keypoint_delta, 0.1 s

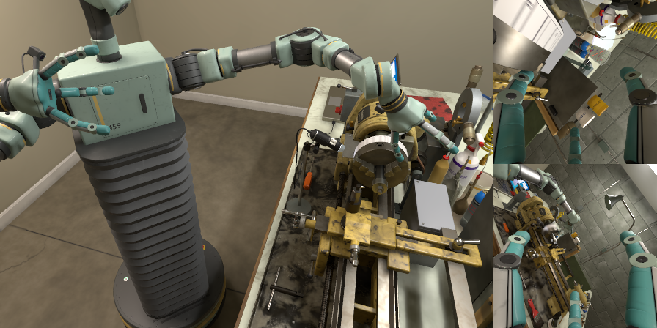R -284 298 584, 97 7 22, 23 -44 -87, 142, tips 0 -82 147, 71 41 147, -71 41 147. L 469 513 709, 71 71 -5, 41 -35 84, 142, tips 0 82 147, 66 -40 149, -71 -41 147. Camera 930, -1 64 77, 100 1 0

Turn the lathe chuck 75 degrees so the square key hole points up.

R500500500500500500500500500 L508507497500501497504498504t500500500i496502501m500500500
